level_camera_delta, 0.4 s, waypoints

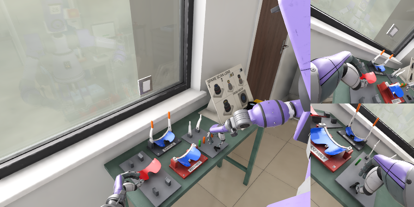R 278 716 761, 0 100 1, -75 0 66, 26, tips 15 26 124, 23 68 125, 6 68 125, -10 40 66. L -104 643 499, 70 42 57, 63 0 -78, 16, tips 15 -31 124, 23 -62 125, 6 -62 125, -10 -40 66. Base. Camera 759, -3 51 86, 100 6 0

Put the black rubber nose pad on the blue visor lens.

R500525500499501500500t500500500i500500500m500499499r500500500 L500500500500500500501t500500500m500500500r500500500 B500500500
